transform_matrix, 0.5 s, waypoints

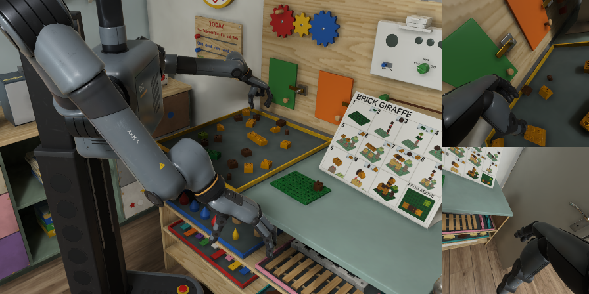R 395 -315 889, 0 0 -100, 100 0 0, 96, tips 17 -13 122, 29 106 123, 6 107 125, -18 107 121. L 403 663 805, 2 -1 -100, -91 -41 -1, 50, tips 17 -13 123, 27 -80 125, 6 -80 124, -13 -40 67. Base. Camera 438 -987 1464, -11 88 -47, 99 12 -1
right matrix: 0.000 1.000 0.000 0.395 1.000 0.000 0.001 -0.315 0.001 0.000 -1.000 0.889; gripper: 0.096; thumb: 0.017 -0.013 0.122; index: 0.029 0.106 0.123; middle: 0.006 0.107 0.125; ring: -0.018 0.107 0.121
left matrix: 0.411 -0.912 0.018 0.403 -0.912 -0.411 -0.005 0.663 0.012 -0.014 -1.000 0.805; gripper: 0.050; thumb: 0.017 -0.013 0.123; index: 0.027 -0.080 0.125; middle: 0.006 -0.080 0.124; ring: -0.013 -0.040 0.067
base: 0.000 0.000 0.000

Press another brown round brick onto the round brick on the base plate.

right matrix: 0.000 1.000 0.000 0.395 1.000 0.000 0.000 -0.315 0.000 0.000 -1.000 0.889
left matrix: 0.341 -0.940 0.020 0.389 -0.940 -0.341 -0.002 0.725 0.009 -0.018 -1.000 0.755; thumb: 0.017 -0.014 0.123; ring: -0.013 -0.040 0.066
